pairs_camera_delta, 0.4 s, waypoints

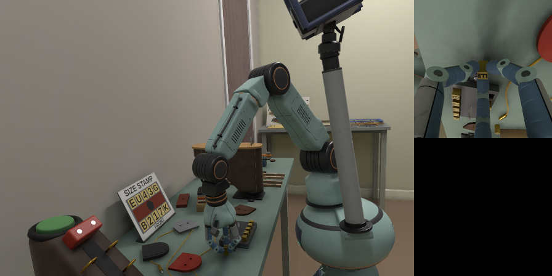R 54 315 830, 18 94 28, -76 -5 65, 13, tips 0 -14 146, 12 7 146, -14 8 146. Base. Camera 485, -8 -98 -17

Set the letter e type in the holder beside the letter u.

position x=+0 y=+4 z=+1 grip=-13 thumb thumb_x=+0 thumb_y=+6 thumb_z=-3 index index_x=-7 index_y=-4 index_z=-4 middle middle_x=+6 middle_y=-4 middle_z=-3 | base forward=+0 left=+0 turn_left=+0.0
